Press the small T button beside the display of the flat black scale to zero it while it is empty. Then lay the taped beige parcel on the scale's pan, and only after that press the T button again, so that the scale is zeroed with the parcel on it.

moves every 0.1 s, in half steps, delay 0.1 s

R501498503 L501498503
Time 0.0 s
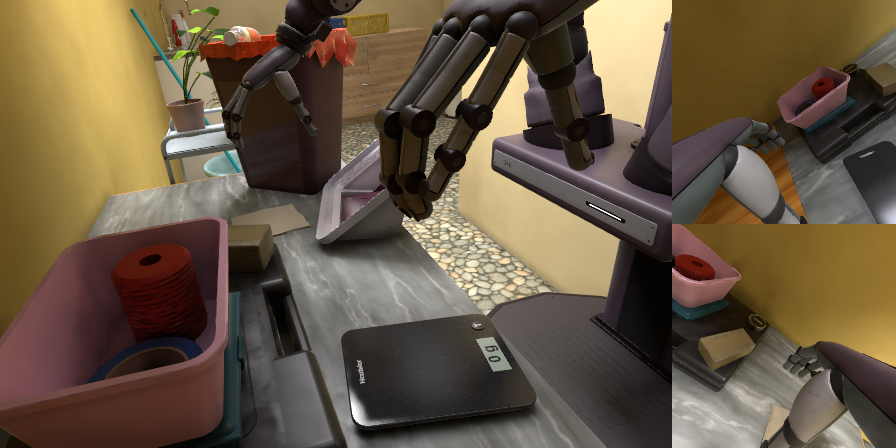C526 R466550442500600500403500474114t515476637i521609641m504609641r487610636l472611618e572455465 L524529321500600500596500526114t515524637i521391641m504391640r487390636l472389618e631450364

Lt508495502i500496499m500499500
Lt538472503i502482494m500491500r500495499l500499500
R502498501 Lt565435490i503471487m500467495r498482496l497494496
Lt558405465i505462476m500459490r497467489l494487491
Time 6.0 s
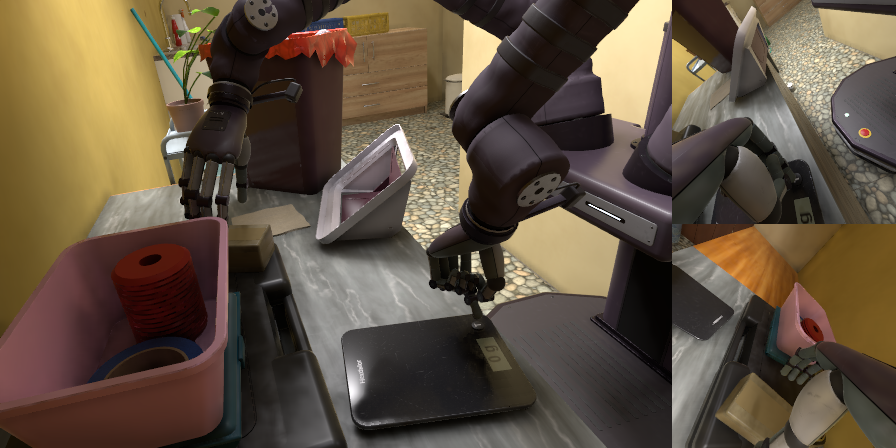C526 R452566401483599502490500400090t515489640i521594640m504595641r488595636l472597621e535485473 L539601373507599484536483408000t522454590i515457641m507465580r492468570l478468563e593467353

Rt500502500i500499500m500498500r500499500 L504514502
Rt500507501i500495500m500497500 L502514501
Rt500496499i500501500m500499500 L502514501
Rt500504500i500497500m500497500 L500514500
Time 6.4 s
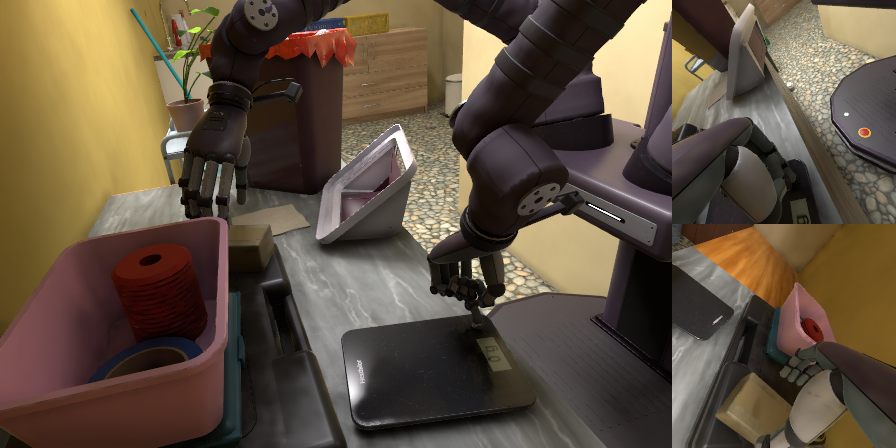C526 R452566401483599502490500400081t515495641i521590641m504592641r488593636l472596621e535485473 L539603374507599484536483408000t522454590i515457641m507465580r492468570l478468563e592468353

Rt500497499i500503500m500501500 L500514500
Rm500501500 L502498501
hold
Li499497502
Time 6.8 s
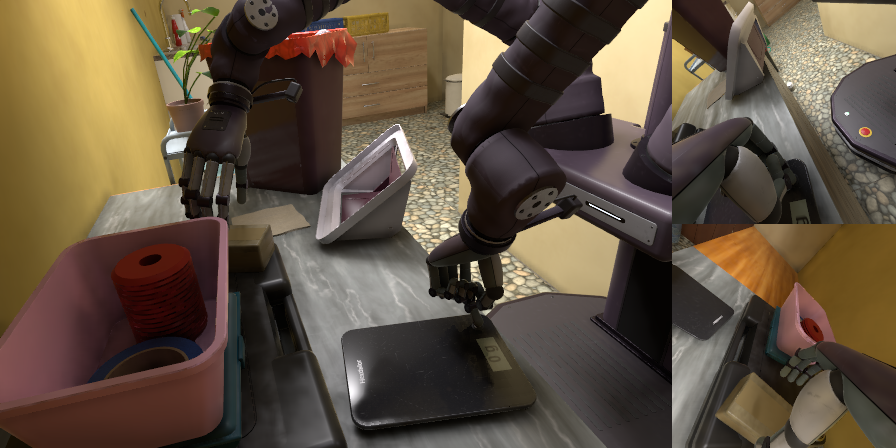C526 R452566401483599502490500400085t515492640i521592641m504592641r488593636l472596621e535485473 L539604374507599484536483408000t522454590i516460640m507465580r492468570l478468563e591469352

Li499497501
hold
hold
R499516502 L502472501i499497502
R497536503 L503444497
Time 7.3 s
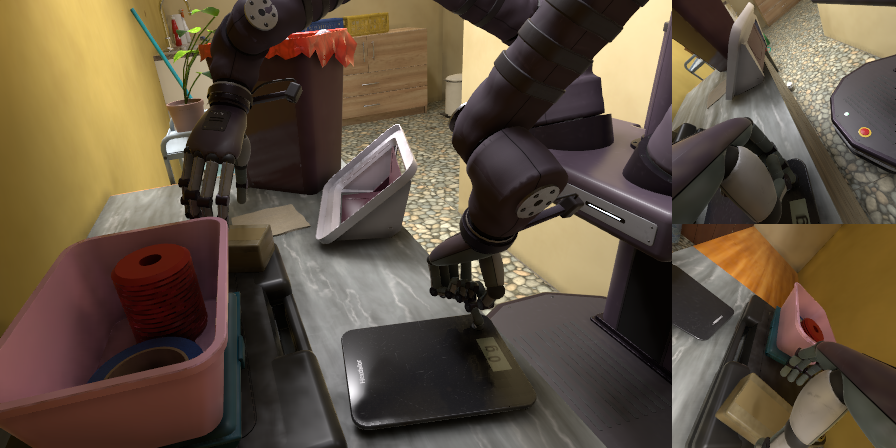C526 R452566401483599502490500400085t515492640i521592641m504592641r488593636l472596621e535485473 L539604374507599484536483408000t522454590i516459640m507465580r492468570l478468563e591469353

R494554504 L511414485
R492560503 L525404469i500500499
R493558501 L544416441i500501499
R493552501 L562440416i500501499
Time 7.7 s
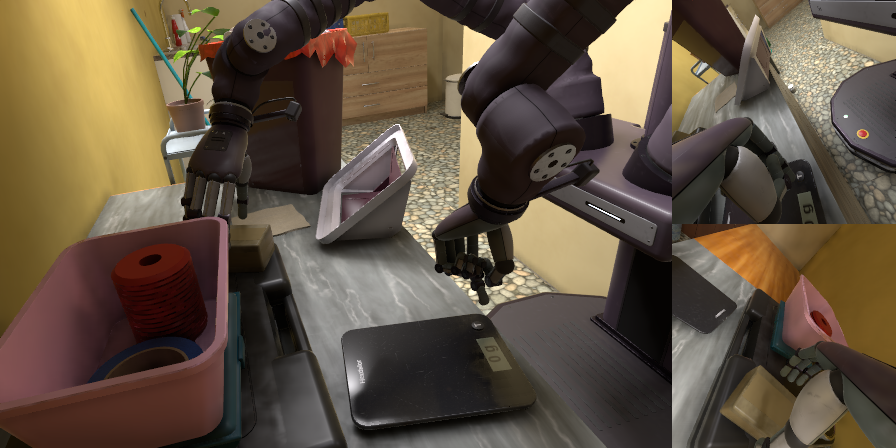C526 R451575401483599502490500400085t515492640i521593641m504592641r488593636l472596621e533489473 L541591371506599484536483408000t522454590i515456641m507465580r492468570l478468563e599463354

R495542502 L569468404
R495530502 L567484407
R497518501 L557492422
L544494441
